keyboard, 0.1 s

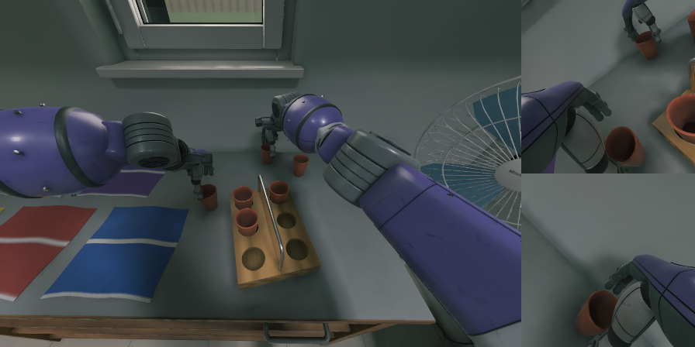R 32 377 570, 0 100 0, -25 0 97, 76, tips 15 1 124, 24 92 125, 6 93 125, -10 40 66. L -156 341 341, 0 100 0, -1 0 -100, 76, tips 15 -1 125, 23 -92 125, 6 -92 125, -10 -40 66. Base. Head 0 42. Camera 1249, 0 67 74, 100 0 0

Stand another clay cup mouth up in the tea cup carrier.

R> f1 x1
